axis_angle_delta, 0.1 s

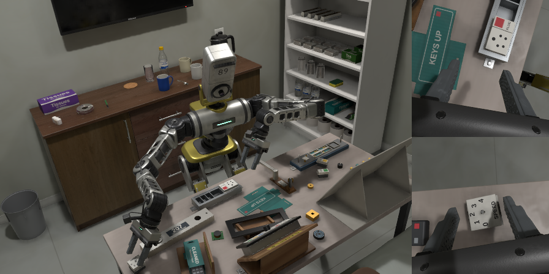R 579 -573 59, 16 -56 -81, -96 -28 0, 61. L 377 -19 127, 13 -48 -87, -97 -24 -1, 56. Base. Camera 1563 -636 1084, -80 30 -52, 39 91 -9

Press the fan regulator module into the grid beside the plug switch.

right position: 0.0 -0.1 -0.8
left position: 0.0 0.0 0.0
base: 0.0 0.0 0.0
